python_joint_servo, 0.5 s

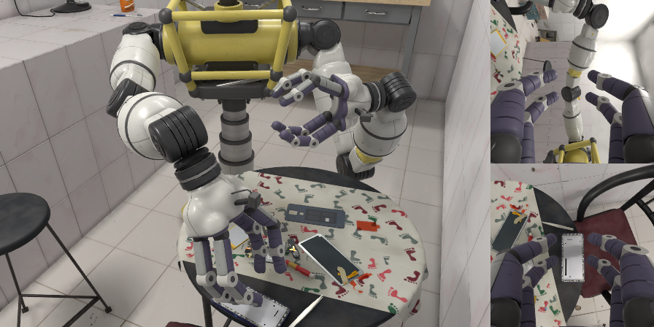R joints 86 -8 -43 35 -123 81 -116, 1033 91 99, 27 42 -87, 85 -53 0, 69, tips 29 -47 234, 29 48 235, -29 48 235, -29 -48 235. L joints 33 13 9 123 -91 84 -26, 657 165 293, 31 -95 -3, -1 -4 100, 67, tips 29 47 234, 29 -46 234, -29 -46 234, -29 46 234. Torso joints 311. Camera 1579 92 733, -84 -3 -54, -2 100 -2
right.servo_j([1.502, -0.131, -0.742, 0.608, -2.153, 1.411, -2.023])
right.gripper.move(0.069)
right.move_thumb(0.029, -0.047, 0.234)
right.move_index(0.029, 0.048, 0.235)
right.move_middle(-0.029, 0.048, 0.235)
right.move_ring(-0.029, -0.048, 0.235)
left.servo_j([0.578, 0.228, 0.151, 2.155, -1.594, 1.459, -0.462])
left.gripper.move(0.067)
left.move_thumb(0.029, 0.047, 0.234)
left.move_index(0.029, -0.046, 0.234)
left.move_middle(-0.029, -0.046, 0.234)
left.move_ring(-0.029, 0.046, 0.234)
torso.move(0.311)

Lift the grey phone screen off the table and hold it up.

right.servo_j([1.452, -0.129, -0.769, 0.604, -2.157, 1.353, -2.028])
right.gripper.move(0.070)
left.servo_j([0.578, 0.229, 0.151, 2.156, -1.594, 1.459, -0.461])
left.move_ring(-0.029, 0.047, 0.234)
